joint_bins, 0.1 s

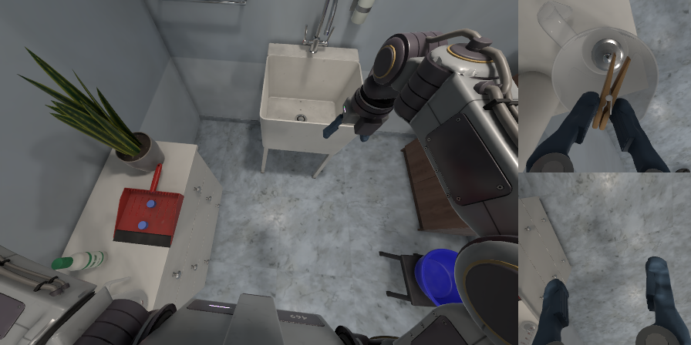R joints 149 -4 4 71 -7 -78 11, 467 -173 1239, 0 0 -100, 0 -100 0, 72. L joints 125 55 -112 137 -71 -8 -141, -57 439 1011, 1 0 -100, -57 -82 0, 11. Torso joints 568. Base. Camera 216 6 1585, 36 4 -93, 11 -99 0

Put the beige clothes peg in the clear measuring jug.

128 128 128 128 128 128 128 255 129 133 139 125 135 138 129 27 128 128 128 128
